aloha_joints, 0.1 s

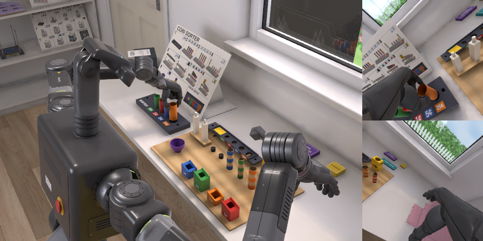R joints 94 85 -50 118 -94 90 -149, 418 -395 274, 0 0 -100, 100 0 0, 96, tips 15 -12 123, 21 106 124, 4 106 125, -13 107 122, -28 104 102. L joints 91 78 -83 108 67 -58 36, 520 393 94, 1 1 -100, -100 0 -1, 16, tips 15 -25 124, 15 -68 126, 7 -45 65, -10 -42 57, -21 -41 52. Torso joints 189. Base. Camera -201 -881 985, 43 72 -55, 85 -53 -3
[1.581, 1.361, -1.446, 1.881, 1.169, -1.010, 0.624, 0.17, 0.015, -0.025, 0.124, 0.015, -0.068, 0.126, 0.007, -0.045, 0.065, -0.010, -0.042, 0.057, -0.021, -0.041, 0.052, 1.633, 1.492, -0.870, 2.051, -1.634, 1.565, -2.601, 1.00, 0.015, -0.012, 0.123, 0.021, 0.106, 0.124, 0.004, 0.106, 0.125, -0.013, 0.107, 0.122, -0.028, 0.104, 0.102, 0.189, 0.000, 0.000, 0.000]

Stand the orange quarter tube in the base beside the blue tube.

[1.563, 1.369, -1.453, 1.892, 1.144, -0.982, 0.643, 0.01, 0.016, -0.032, 0.123, 0.016, -0.062, 0.124, 0.007, -0.045, 0.065, -0.010, -0.042, 0.057, -0.021, -0.041, 0.052, 1.633, 1.492, -0.870, 2.051, -1.634, 1.565, -2.601, 1.00, 0.015, -0.012, 0.123, 0.021, 0.106, 0.124, 0.004, 0.106, 0.125, -0.013, 0.107, 0.122, -0.028, 0.104, 0.102, 0.189, 0.000, 0.000, 0.000]
